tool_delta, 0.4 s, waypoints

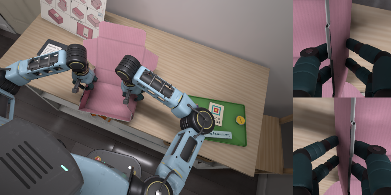R -12 747 316, 9 100 -3, -97 10 22, 0, tips 19 -11 129, 19 3 129, -19 3 130, -19 -11 129. L -226 747 363, -9 100 2, -97 -9 22, 0, tips 18 12 129, 19 -2 130, -19 -3 129, -19 12 130. Base. Camera 862, 5 92 38, 100 -6 0

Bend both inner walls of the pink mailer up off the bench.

R500463508496500500500t500510496i500483490m500483489r500518491 L500538509504501500500t500492497i500521486m500515491r500481490 B500500500
